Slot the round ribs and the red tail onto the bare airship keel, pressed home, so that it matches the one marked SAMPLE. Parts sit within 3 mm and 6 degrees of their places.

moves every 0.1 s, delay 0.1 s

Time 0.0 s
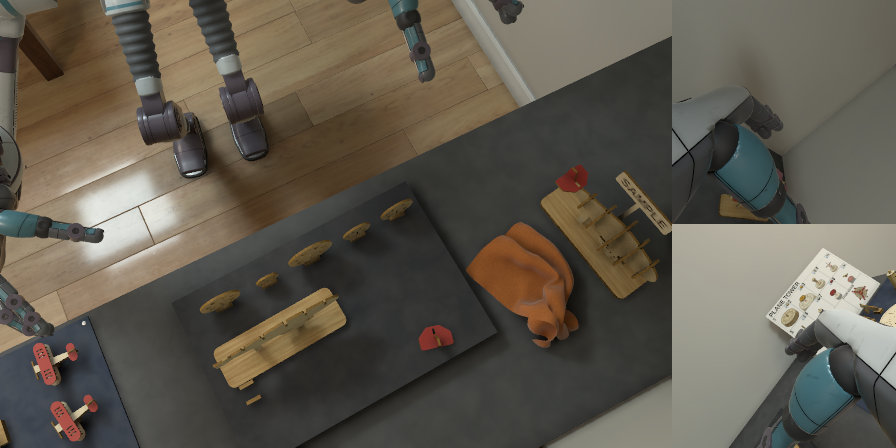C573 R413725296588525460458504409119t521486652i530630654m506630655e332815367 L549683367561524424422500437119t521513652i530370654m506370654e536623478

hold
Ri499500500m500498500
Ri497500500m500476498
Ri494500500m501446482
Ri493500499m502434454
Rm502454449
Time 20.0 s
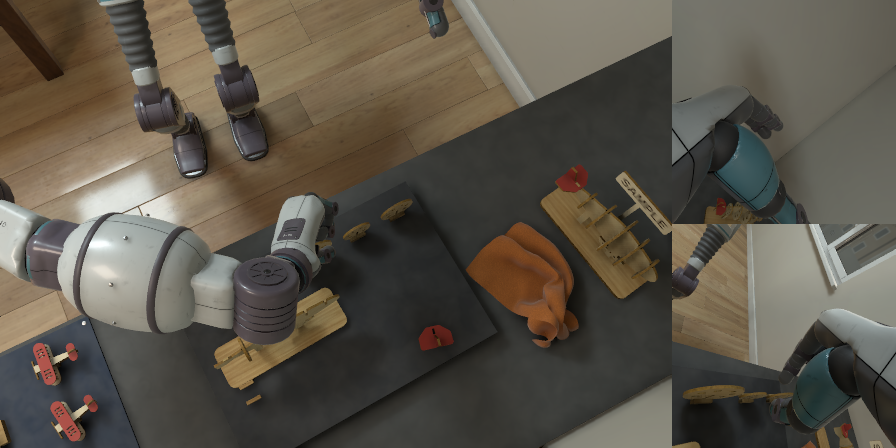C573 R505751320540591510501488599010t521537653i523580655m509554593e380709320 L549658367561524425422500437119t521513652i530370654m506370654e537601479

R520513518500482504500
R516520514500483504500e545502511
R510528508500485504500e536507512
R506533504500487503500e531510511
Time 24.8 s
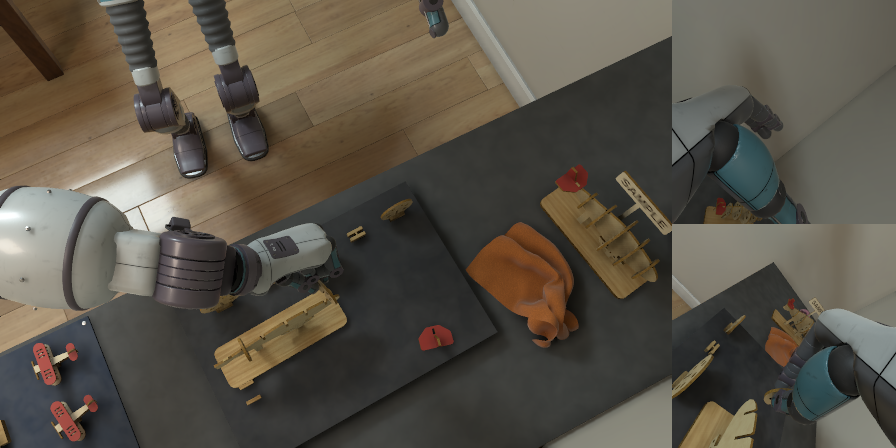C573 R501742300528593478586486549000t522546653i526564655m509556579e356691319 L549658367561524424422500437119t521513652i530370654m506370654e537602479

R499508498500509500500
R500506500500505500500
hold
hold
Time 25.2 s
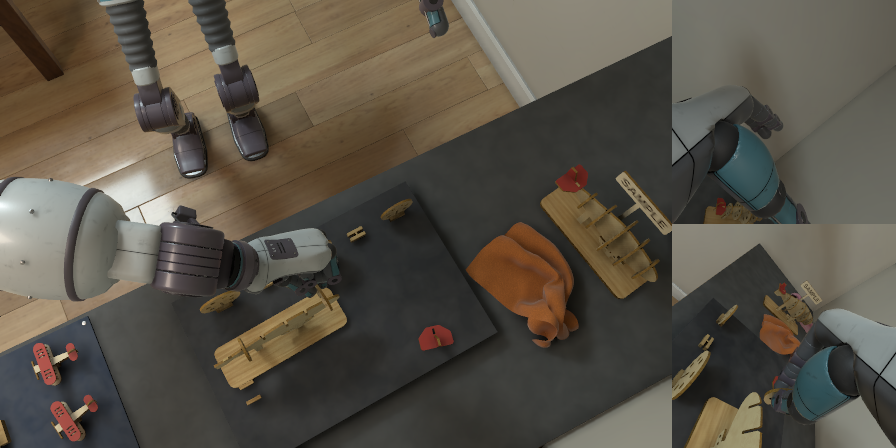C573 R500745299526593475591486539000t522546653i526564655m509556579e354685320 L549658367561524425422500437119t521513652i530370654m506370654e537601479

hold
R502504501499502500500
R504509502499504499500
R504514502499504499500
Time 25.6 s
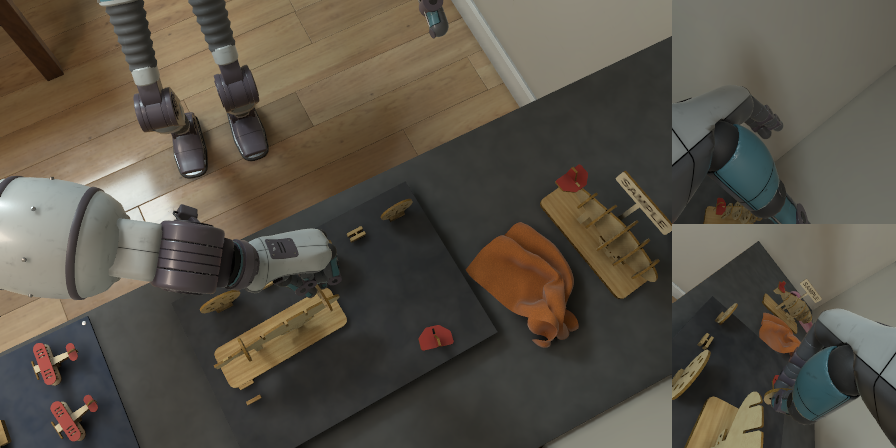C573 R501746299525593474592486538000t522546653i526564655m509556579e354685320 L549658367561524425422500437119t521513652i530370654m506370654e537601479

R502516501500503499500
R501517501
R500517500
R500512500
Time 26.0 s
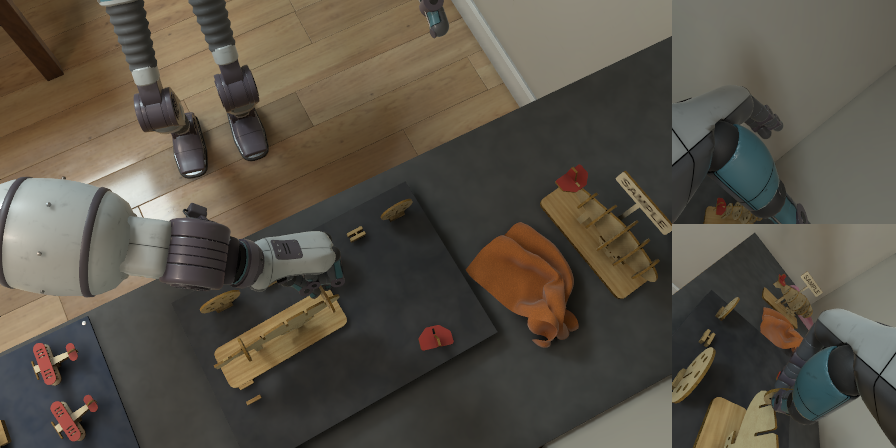C573 R502753300525593473593485534000t522546653i526564655m509556579e355687319 L549658367561524425422500437119t521513652i530370654m506370654e537601479

hold
hold
hold
R500502500500501500500
R500505500500502500500e502496500
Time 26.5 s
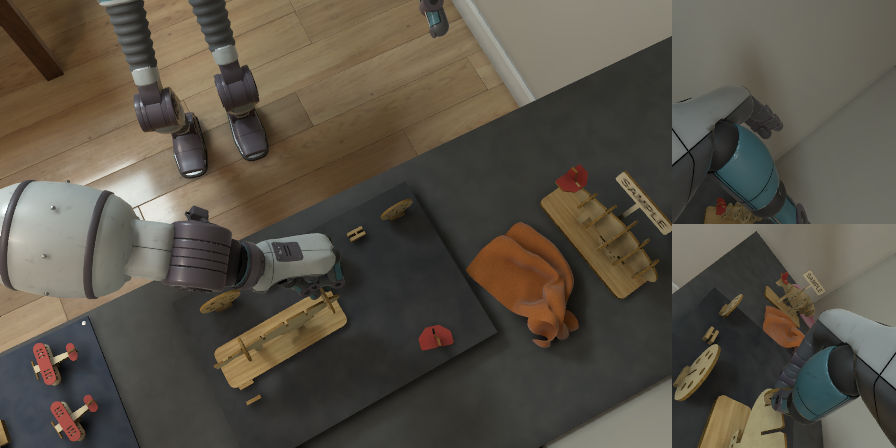C573 R502755300525593473593485534000t522546653i526564655m509556579e355688319 L549658367561524425422500437119t521513652i530370654m506370654e537601479

R500508500e502498500
R500510500e501500500
R500513500
R500517500
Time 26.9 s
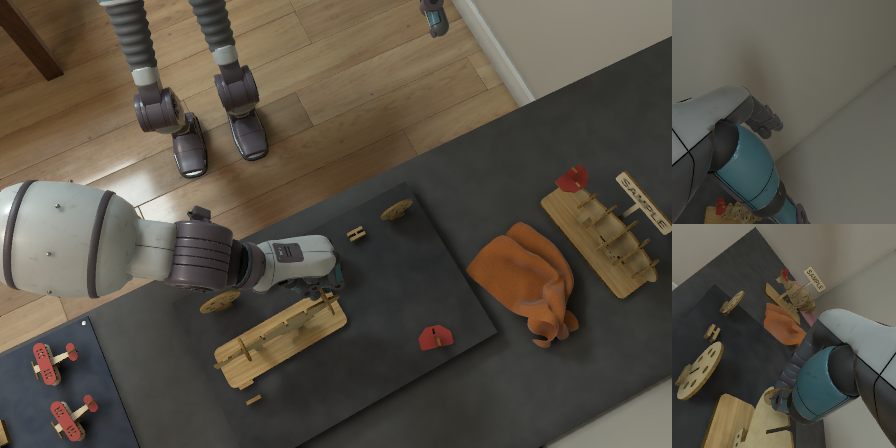C573 R502757299525593472593485533000t522546653i526564655m509556579e356687319 L549658367561524424422500437119t521513652i530370654m506370654e537601479

R501514499
R501509499
R500505500
hold
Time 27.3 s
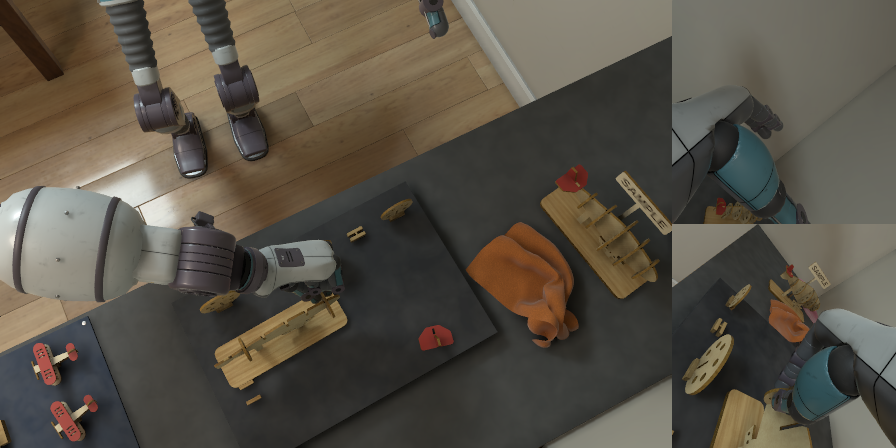C573 R502763299525593472593485533000t522546653i526564655m509556579e356690319 L549658366561524425422500437119t521513652i530370654m506370654e537602479

hold
hold
Rt503511497i501490497
hold
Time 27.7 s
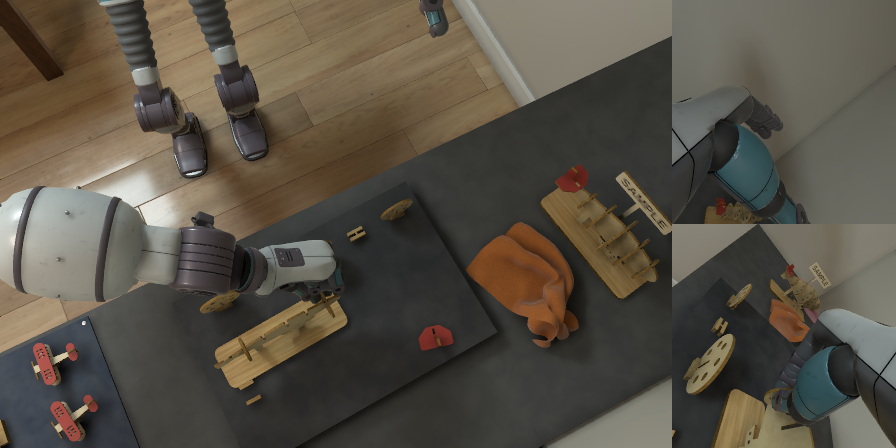C573 R502763299525593472593485533000t522546653i526564655m509556579e356690319 L549658367561524424422500437119t521513652i530370654m506370654e537602479

Rt502505499i501495499
R500500500t500499500i501500500
R500499500499500500500
Ri499502500
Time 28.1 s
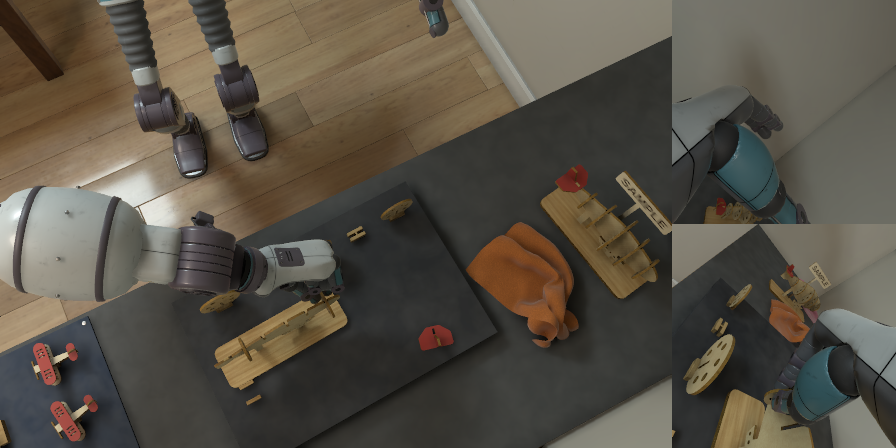C573 R502763300525593472593485533000t521544654i526565655m509556579e356690319 L549658367561524425422500437119t521513652i530370654m506370654e537602479

Rt500500499i499502500
Ri499503500
R500494500t501496499i499509500m500500501
R500482500t501493500i498517500m500499506
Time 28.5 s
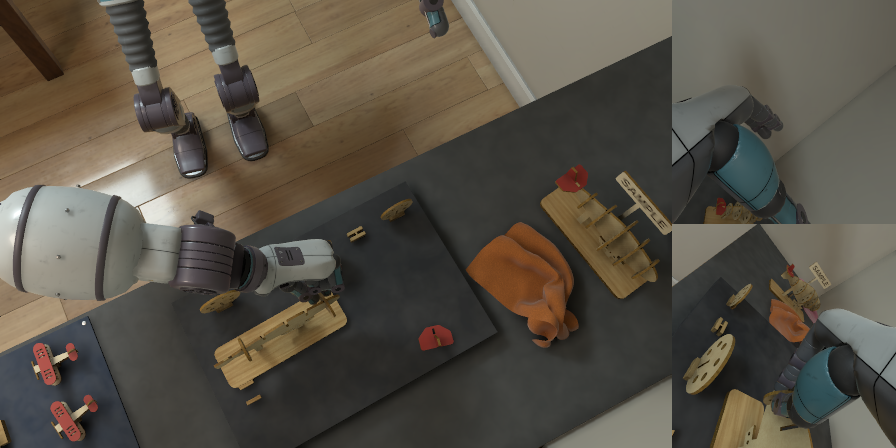C573 R502763300525593471593485533000t521542653i526564655m509556579e356690319 L549658367561524425422500437119t521513652i530370654m506370654e537602479

R501470503500498500500t501491500i498519498m500498509e498488501
R502464507500494499500t500495500i499510499m500499509e497490501 Le500500500
R506470511500489499500t499500500i499502500m500500506e499503500
R510480513500485498500
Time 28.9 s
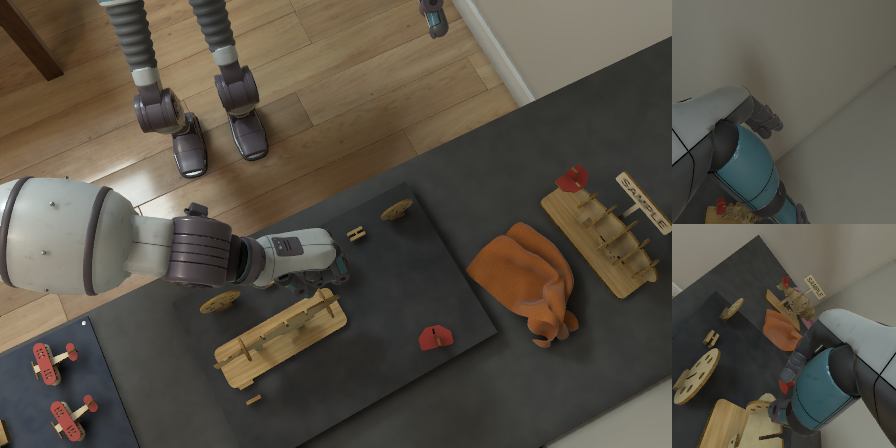C573 R503751302527592473591484538013t522534653i524582654m509554589e355686319 L549658367561524424422500437119t521513652i530370654m506370654e537603479

R512497517500481499500i500498501m500500503
R514500516500480498500t500501500
R514499517500480498500
R514499517500480498500
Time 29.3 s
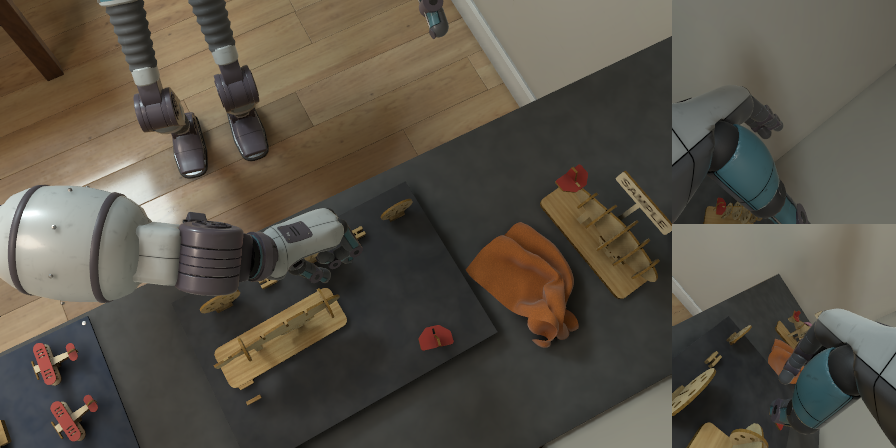C573 R508748308536591480578483560011t521536653i523580655m509554592e359696319 L549658366561524425422500437119t521513652i530370654m506370654e537602479

R513498517499480498500e523519500
R514499517499480498500e524516501
R514499517500480498500e528513501
R514501517500480498500
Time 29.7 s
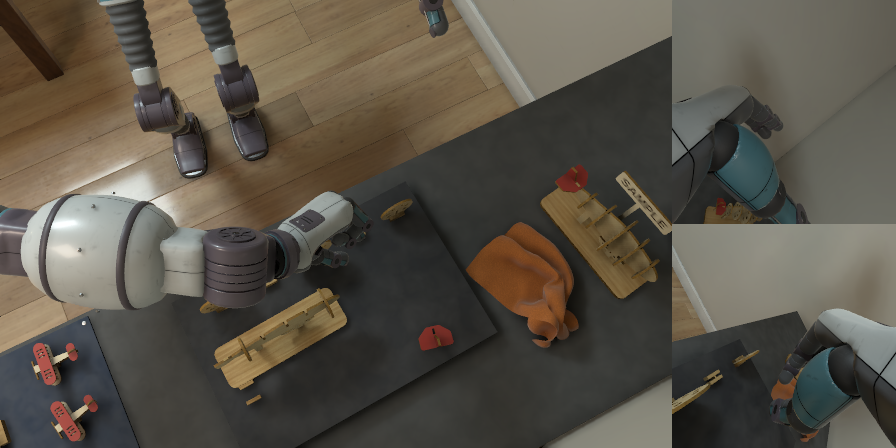C573 R513747316543590490557482580010t521536653i524580655m509554592e367704319 L549658367561524425422500437119t521513652i530370654m506370654e537601479

R514501516500480498500
R514502516499481499500
R514504516499481499500
R514504517499481499500e535505506
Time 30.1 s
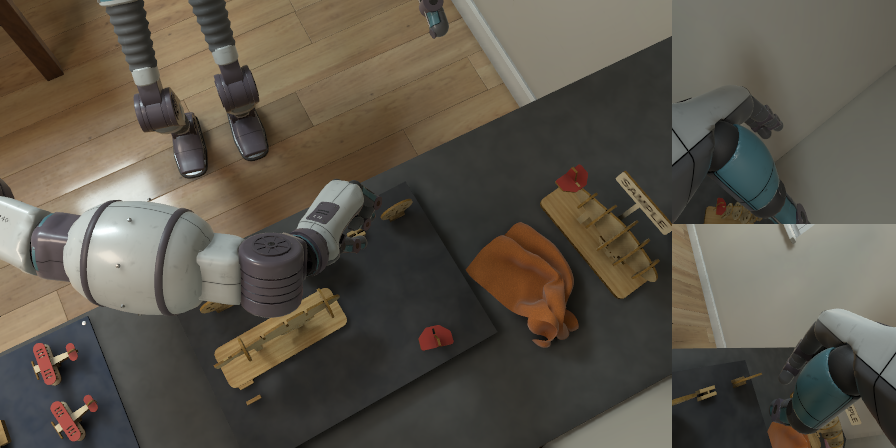C573 R519747323547588502532481593010t521536653i524580655m509554592e379710320 L549658367561524425422500437119t521513652i530370654m506370654e537602479

R514505517499480499500e536503507
R514504517499480499500e538501508
R515505516500480499500e538504511
R515504516499481498500e539501511
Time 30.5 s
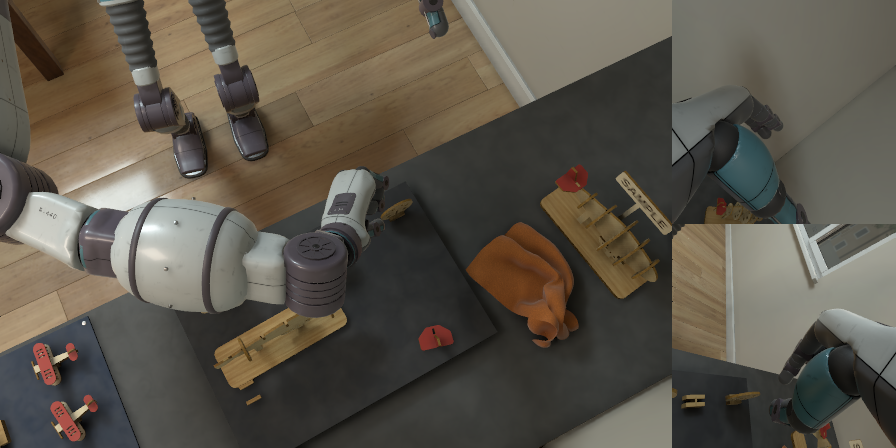C573 R525749331547587516501482598010t521536653i524580655m509554592e398713323 L549658367561524425422500437119t521513652i530370654m506370654e537601479

R514508515499481499500e538501513
R511513513499482499500e536502513
R508522509499483499500e532506513
R505532504499485499500e528510513
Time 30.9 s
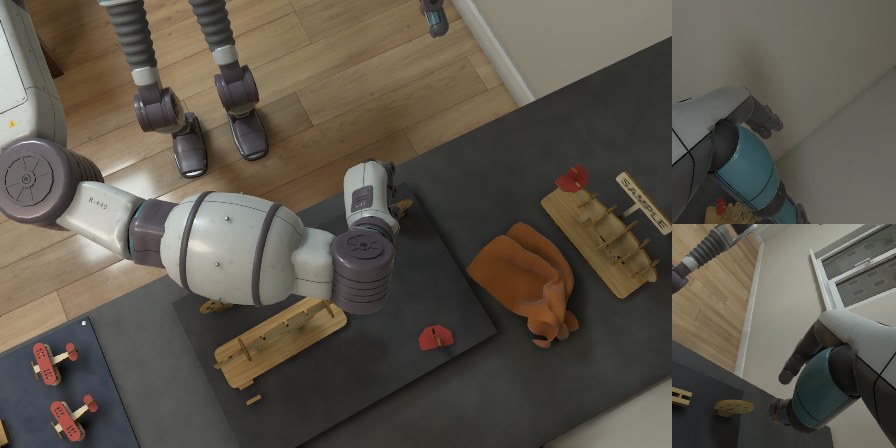C573 R530753337545586526478483596010t521536653i524580655m509554592e409714327 L549658367561524425422500437119t521513652i530370654m506370654e537601479

R503535501499488500500
R501530500499491500500
R500520500499495500500
R500509500499498500500
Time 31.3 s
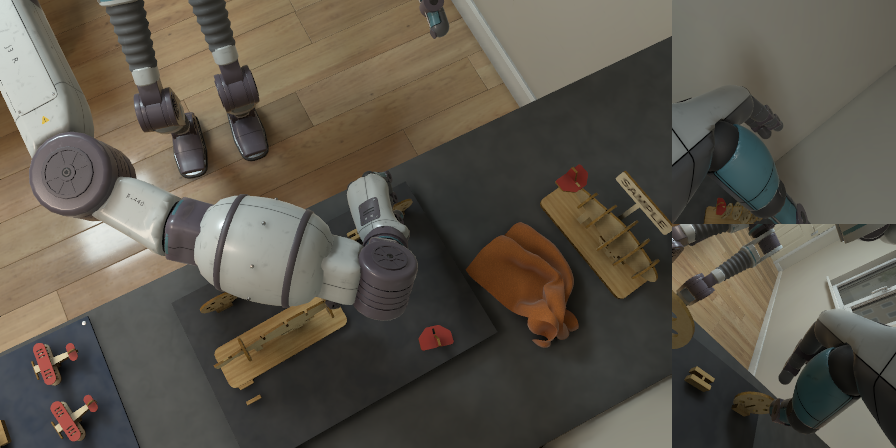C573 R531766338541585532462484591010t521536653i524580655m509554592e419719332 L549658366561524425422500437119t521513652i530370654m506370654e537602479

R500502500
hold
hold
R500506500500500500500t500503500i500496500
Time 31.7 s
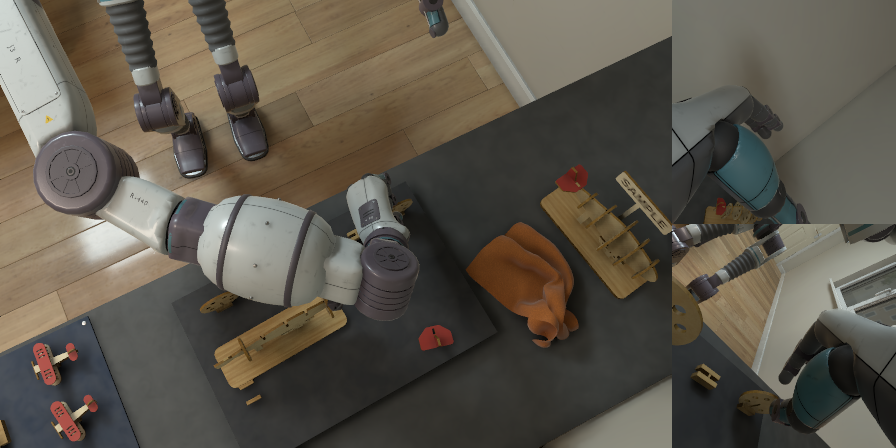C573 R531767338541586532462484591010t521536653i524580655m509554592e420720333 L549658367561524425422500437119t521513652i530370654m506370654e537602479

R499512500t500504500i500494500
R499517501t500504500i500494500
R500517500t500504500i501494500e500506502
R500513500t500504500i501494500e501503501
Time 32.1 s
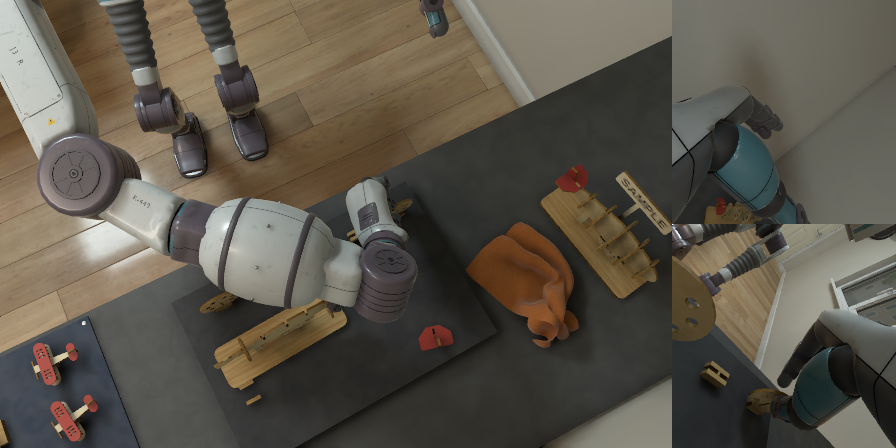C573 R530772338541585532462484591003t521540653i524574655m509554592e420722333 L549658367561524425422500437119t521513652i530370654m506370654e537602479

R500507500t500504500i501494500
Rt500504500i501494500
Rt500504500
R500500500t500504500
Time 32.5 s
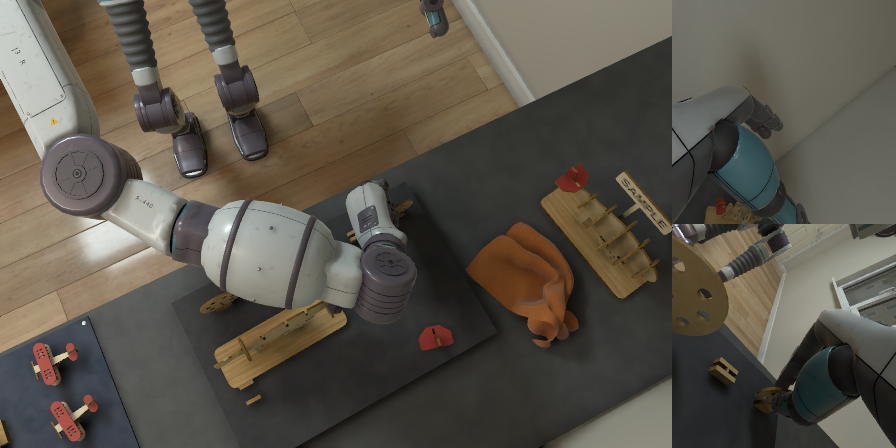C573 R530775338541586532462484591000t522545653i525567656m509554592e420723334 L549658367561524425422500437119t521513652i530370654m506370654e537602479

Rt500502500i500496499
Rt501505498i501492497m500500498
R500499500t501508497i502489496m500499496
R500489500t501509497
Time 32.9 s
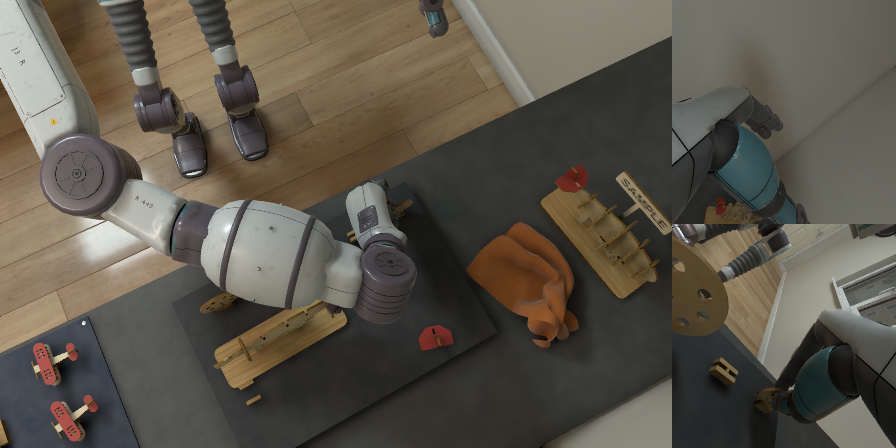C573 R530775338541586532462484591000t522545653i525565655m509554591e420723334 L549658367561524425422500437119t521513652i530370654m506370654e537602479

R498478498500502499500m500500496
R491470493500507499500m500500496e476489487
R484467486500513500500m500500496e463486481
R478466481501518500500t501509497m500500496e453487478
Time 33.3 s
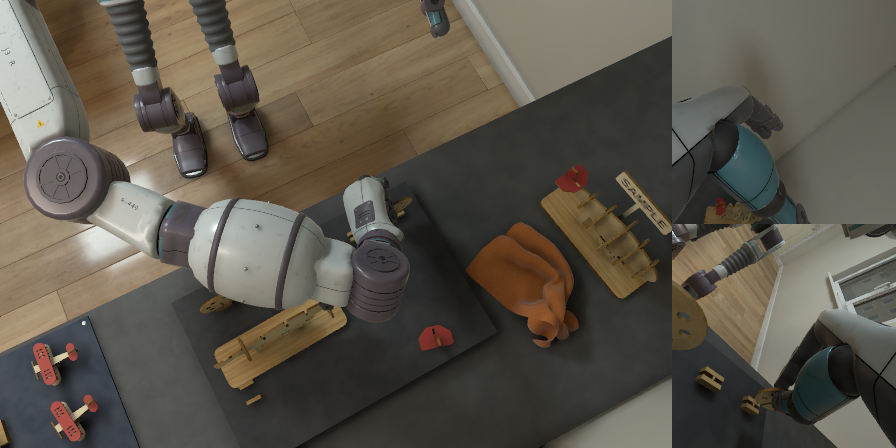C573 R529766336543585529467485593000t522546653i526565655m509554586e416721331 L549658367561524424422500437119t521513652i530370654m506370654e537602479

R477468480501519500500
R477469480501520499500m500500496
R477470481501520499500
R476474480501520499500e449490488
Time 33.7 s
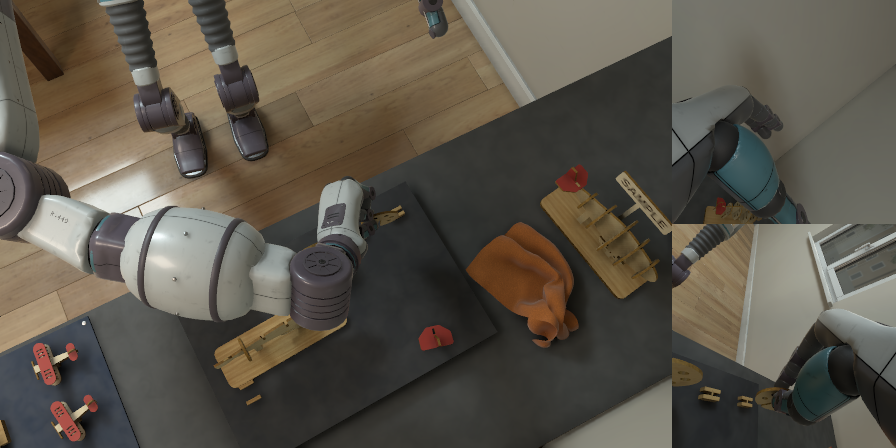C573 R519751326550586515497484599000t522546653i526565655m509554581e391715322 L549658366561524424422500437119t521514652i530370654m506370654e537602479

R475478478501520499500m500502498e452488490
R474484477501520499500e452491493
R473490476501519499500e452496496
R473495475500519500500e454496498
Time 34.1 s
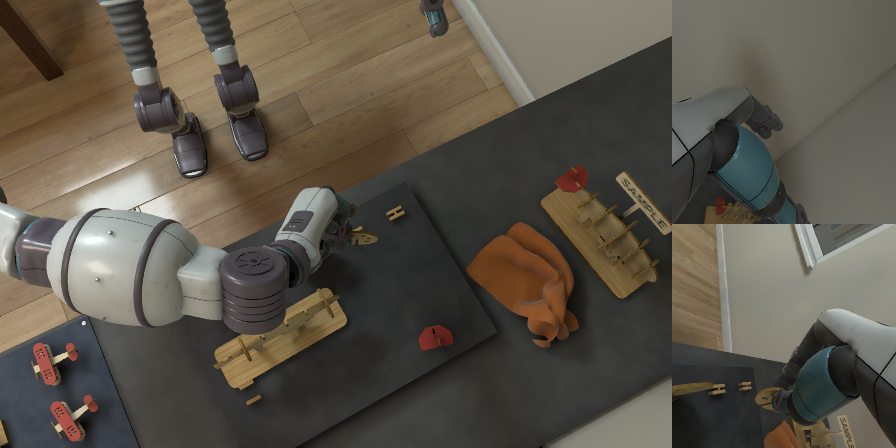C573 R508744317552585501525484596000t522546653i526565655m509556579e371711319 L549658367561524424422500437119t521514652i530370654m506370654e537601479

R473496475500520500500e456494499
R473496476500520499500e456494501
R473496476500519499500e456493503
R473496475500519499500e459491504
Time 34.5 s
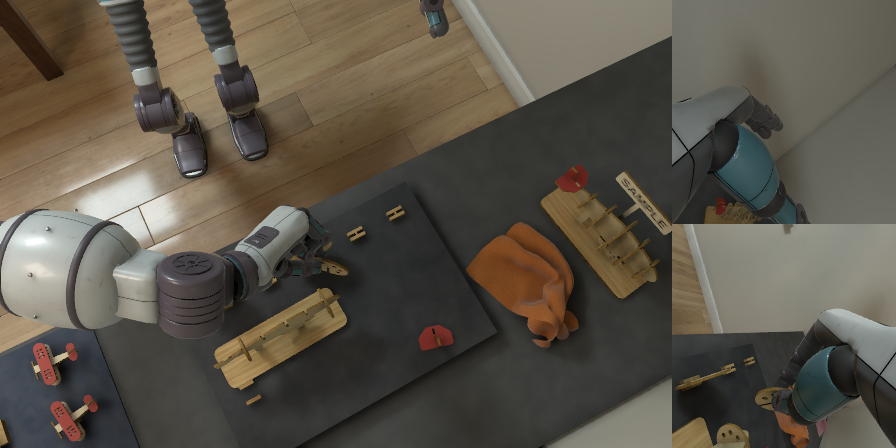C573 R499742307551585488547484587000t522546653i526565655m509556579e358709319 L549658367561524424422500437119t521513652i530370654m506370654e537602479

R473496475500520500500e461490505
R473496475500520500500e463488506
R474496476500519500500e465487507
R475496475500519499500e468484507
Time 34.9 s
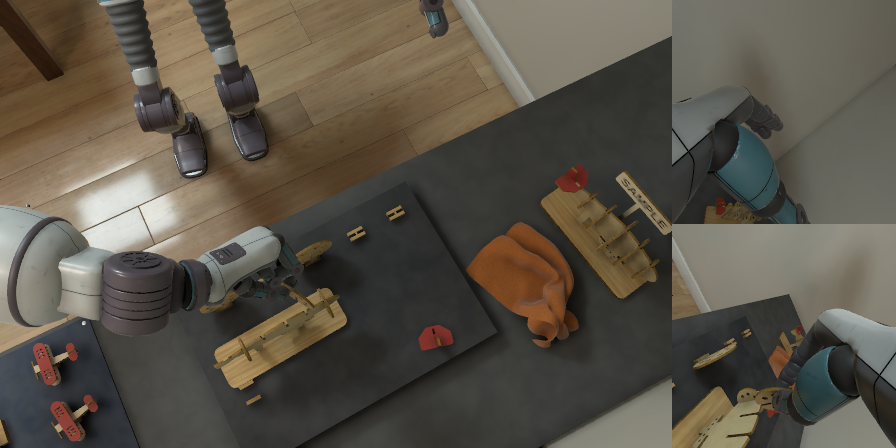C573 R486740295545585473572484568000t522546653i526565655m509556579e339703322 L549658367561524424422500437119t521513652i530370654m506370654e537601479

R475498477500519500500e472483507
R479499480500518500500e475483507
R484501485500515500500e481485506
R491507492500512500500e489487504
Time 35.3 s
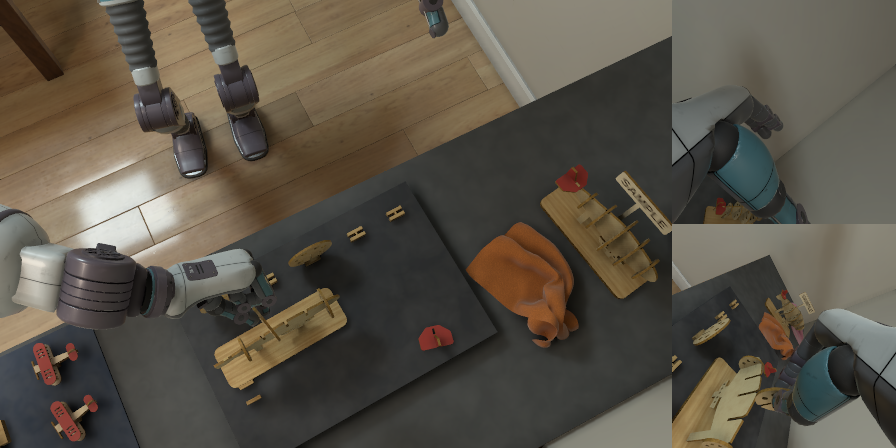C573 R477741287537586464586483548000t522546653i526565655m509556579e329697324 L549658367561524424422500437119t521514652i530370654m506370654e537602479

R497508496499509500500
R500507501
hold
hold
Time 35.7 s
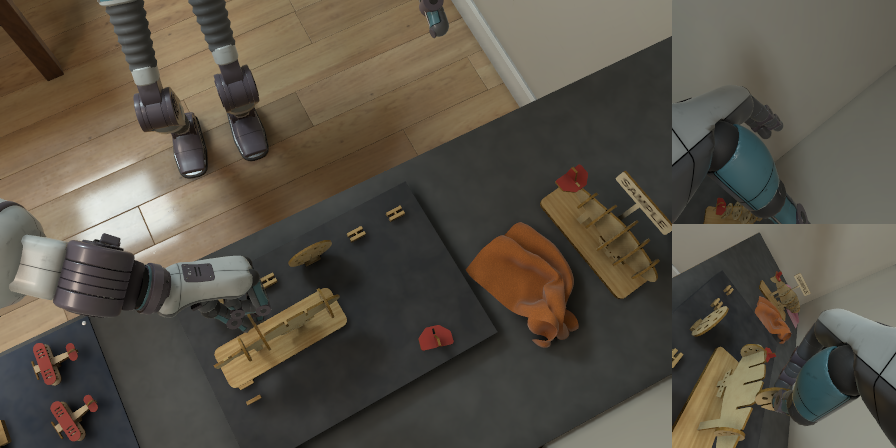C573 R476743286534585461590483541000t522546653i526565655m509556579e328694325 L549658367561524425422500437119t521513652i530370654m506370654e537601479

hold
R501502500500502499500
R501506500500504498500
R501512501500504499500
R500516501500502499500
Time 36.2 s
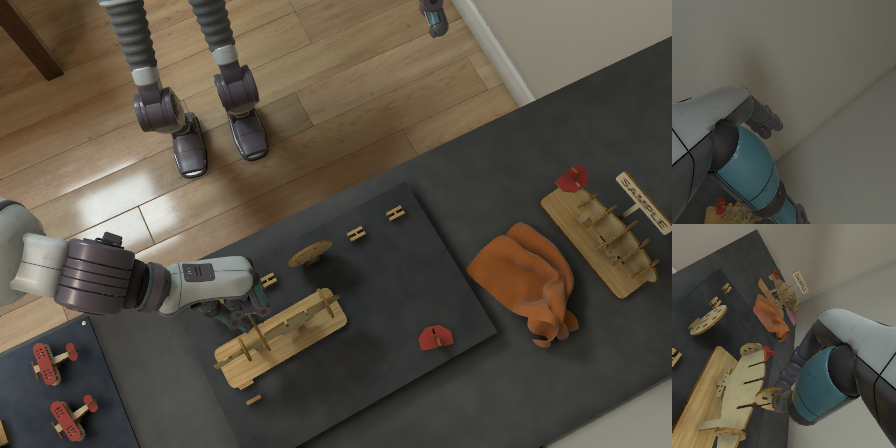C573 R476744286534585460591482539000t522546653i526565655m509556579e327694325 L549658367561524425422500437119t521513652i530370654m506370654e537601479

R500519501
R500519500e499506500
R500512500
Rt502509497i501491497
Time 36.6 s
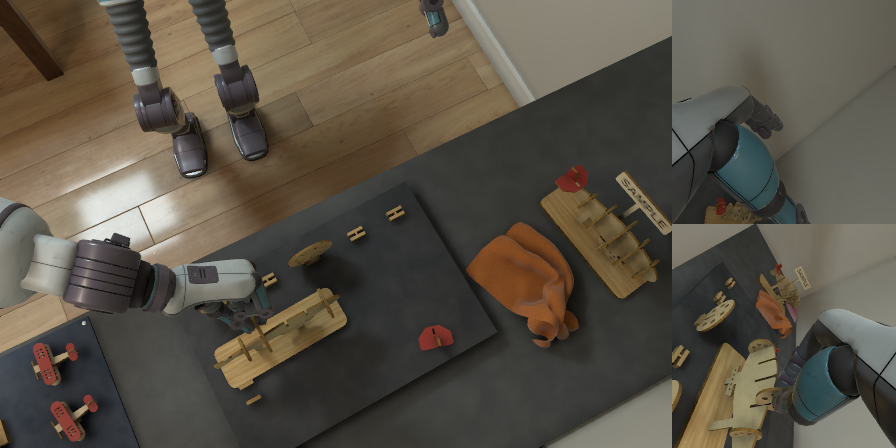C573 R476751286534585459591481537000t522546653i526565655m509556579e327697325 L549658367561524425422500437119t521514652i530370654m506370654e537601479

R500500500
hold
hold
hold
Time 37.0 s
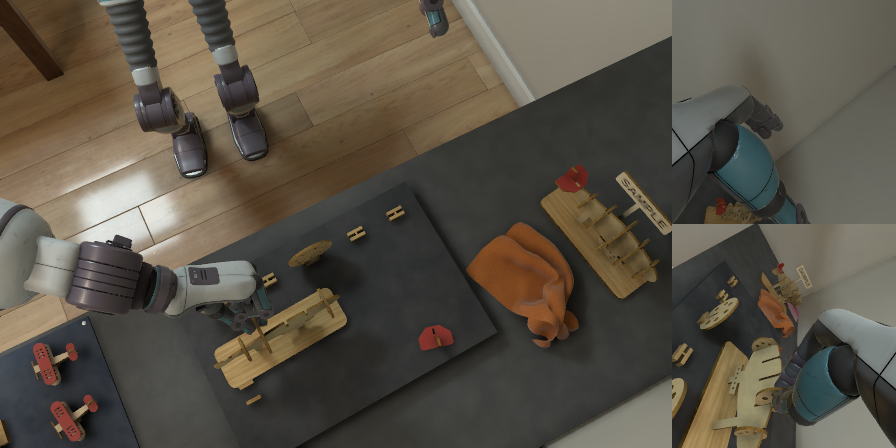C573 R476752286534585459591482537000t522546653i525565655m509556579e327697325 L549658367561524425422500437119t521514652i530370654m506370654e537601479

R500501500
R499503500501499500500
R499505500
R499506499501499500500
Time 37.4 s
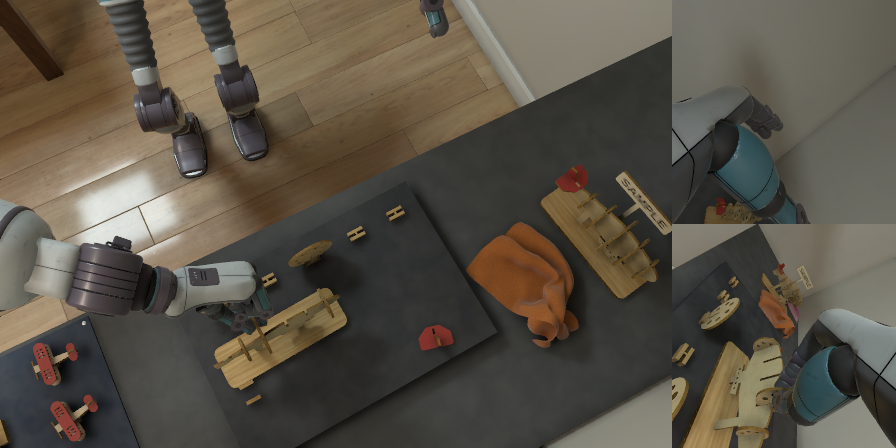C573 R476753286534585460591481537000t522546653i525565655m509556579e327697325 L549658367561524425422500437119t521513652i530370654m506370654e537601479

R500509499
R500513500
R501516500
R501515500
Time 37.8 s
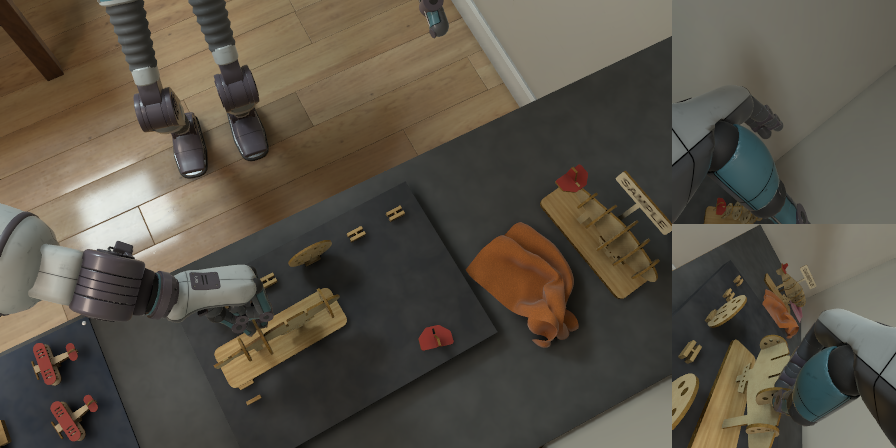C573 R476757286534585461591481538000t522546653i525565655m509556579e327700325 L549658367561524425422500437119t521513652i530370654m506370654e537601479

R501513500
R500509500
R500505500
hold
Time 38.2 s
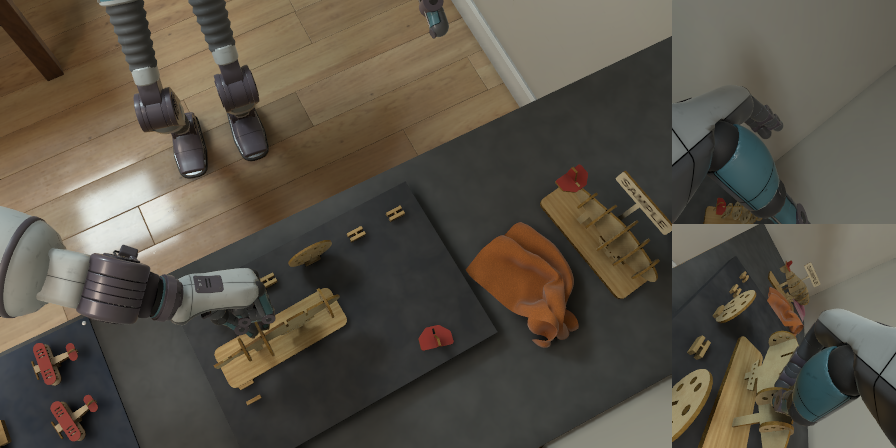C573 R476762286534585461591481538000t522546652i525565655m509556579e328703325 L549658367561524425422500437119t521514652i530370654m506370654e537601479

hold
hold
R500500500t502507498i501493498
Rt500502499i500498499
Rt500499500i500500499
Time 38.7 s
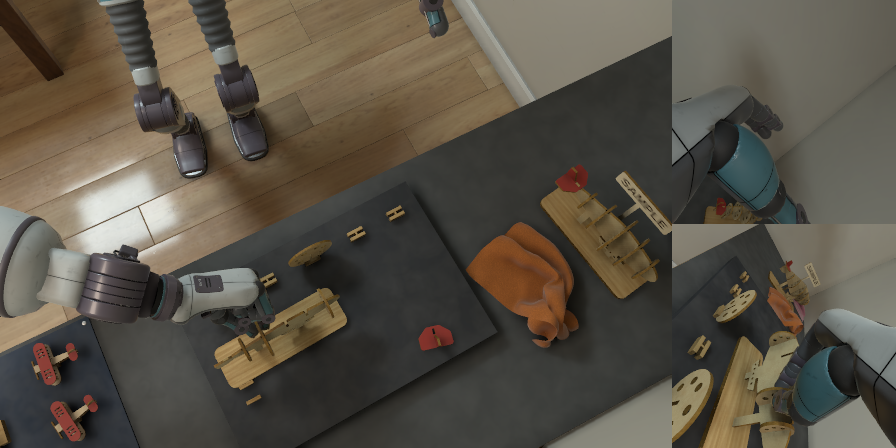C573 R476762286534585460591481538000t522546653i525566655m509556579e328703325 L549658367561524425422500437119t521513652i530370654m506370654e537601479

Ri500501500
R500499500t500499500i500501500
R500497500i500501500e499494500
R499488500t501497500i500503500
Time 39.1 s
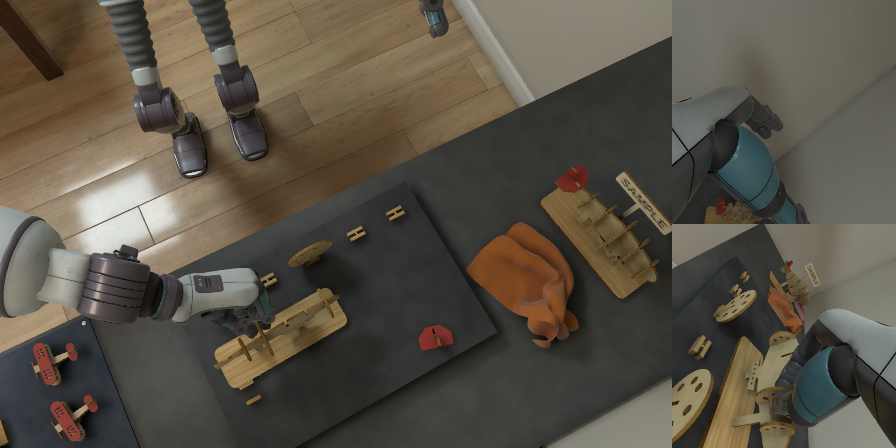C573 R476762286534585460591481538000t521545653i525567655m509556579e328703325 L549658367561524425422500437119t521514652i530370654m506370654e537601479

R499478501t500493500i499508500m500499504
R496470503500496500500t500491501i498511500m500500507
R493469504500491500500m500499505
R489479503500486500500t500497500i499505500m500499508
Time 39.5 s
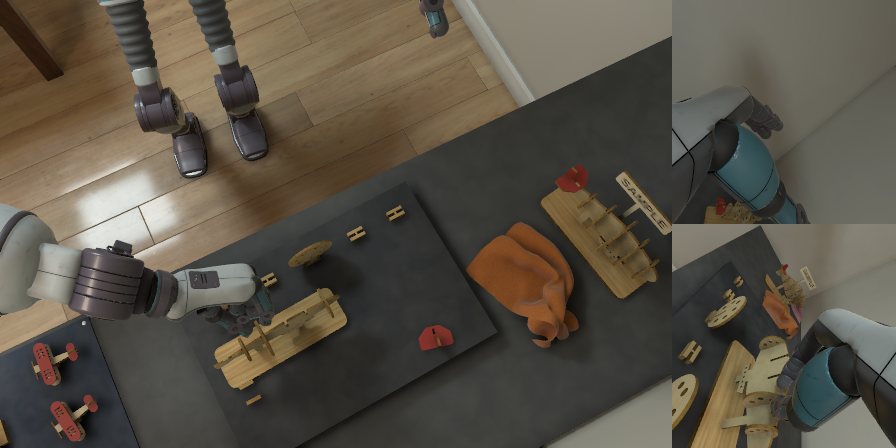C573 R475752287536585461589481541008t521537653i524576655m509555584e326700325 L549658367561524424422500437119t521513652i530370654m506370654e537602479

R488491503500482499500t500501500e496518502
R488498503500480499500m500500506
R489498502500480499500
R490498502500480499500m500501502
